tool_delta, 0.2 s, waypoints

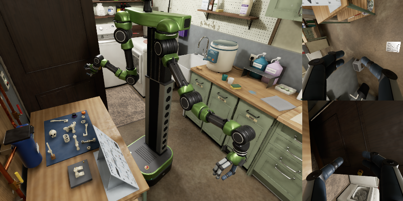R -616 708 1573, -77 38 52, -16 -90 41, 45, tips 0 -32 145, 12 30 147, -12 30 147. L 352 761 495, -55 78 -31, 78 61 13, 40, tips 0 29 146, 12 -28 147, -12 -28 147. Base. Camera 1069, 1 55 83, 100 -2 0

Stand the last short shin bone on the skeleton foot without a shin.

R500500500500500500501t500500500i500500500m500500500 L500500501500500500501t500499500i500500500m500500500 B500501552
